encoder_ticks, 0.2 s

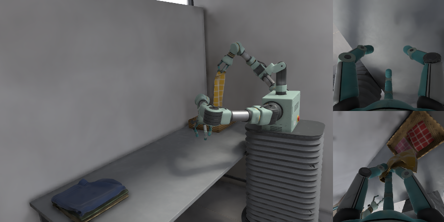R joints 128 40 -77 69 -134 128 -25, 573 -306 1292, 57 11 -81, -80 -14 -58, 0, tips 0 -11 148, 4 4 148, -6 3 148. L joints 105 59 -93 116 -118 116 28, 427 301 937, 0 0 -100, 98 18 0, 76, tips 0 46 147, 40 -23 147, -41 -23 147. Torso joints 269. Base. Camera -313 1640 1492, 59 -77 -24, -80 -59 -8
3508,2507,1177,2828,526,3507,1765,0,0,-11,148,4,4,148,-6,3,148,3238,2724,986,3365,701,3372,2364,76,0,46,147,40,-23,147,-41,-23,147,269,0,0,2048

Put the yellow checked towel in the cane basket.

3475,2546,1196,2897,542,3494,1784,55,0,26,120,-36,-20,102,34,-20,103,3238,2724,986,3365,701,3372,2364,76,0,46,147,40,-23,147,-40,-23,147,269,0,0,2048
